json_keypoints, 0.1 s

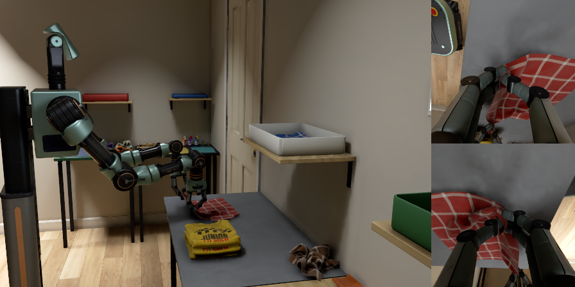R 596 -100 823, 7 19 -98, -99 14 -4, 0, tips 0 -5 145, 12 6 146, -12 4 147. L 595 117 824, 7 -19 -98, 99 15 4, 0, tips 0 3 144, 12 -3 148, -12 -2 147. Base. Camera 43 -1640 1413, 38 91 -18, 92 -39 1
{"right": {"points": [588.2, -123.4, 940.8, 606.0, -101.4, 823.7, 586.2, -98.6, 823.0], "thumb": [0.0, -5.2, 145.5], "index": [11.5, 5.7, 145.9], "middle": [-11.5, 3.7, 147.1]}, "left": {"points": [587.3, 140.4, 941.0, 605.3, 118.7, 824.0, 585.5, 115.8, 823.2], "thumb": [0.0, 3.0, 144.1], "index": [11.5, -2.6, 147.8], "middle": [-11.5, -1.7, 146.9]}, "base": [0.0, 0.0, 0.000]}

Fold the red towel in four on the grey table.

{"right": {"points": [569.3, -130.3, 921.7, 588.3, -104.4, 805.7, 568.5, -101.5, 804.8], "thumb": [0.0, 19.5, 130.3], "index": [11.5, -11.5, 137.0], "middle": [-11.5, -17.6, 135.5]}, "left": {"points": [568.8, 142.1, 922.0, 588.5, 116.7, 806.0, 568.7, 113.8, 805.0], "thumb": [0.0, -19.3, 129.6], "index": [11.5, 19.3, 134.7], "middle": [-11.5, 19.2, 134.6]}}
